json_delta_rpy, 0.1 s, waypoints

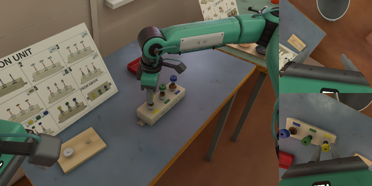R 435 -498 102, 1 1 -100, -5 100 1, 33. L 537 -40 307, 0 0 -100, 0 100 0, 110. Base. Camera 326 34 636, 20 -70 -69, -97 -24 -3

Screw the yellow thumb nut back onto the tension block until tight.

{"right": {"position": {"x": -0.5, "y": 0.8, "z": -0.2}, "rotation": {"roll": 0.0, "pitch": 0.0, "yaw": -0.3}, "grip": 0.12}, "left": {"position": {"x": 0.0, "y": 0.2, "z": -0.4}}, "base": {"forward": 0.0, "left": -0.2, "turn_left": 0.0}}
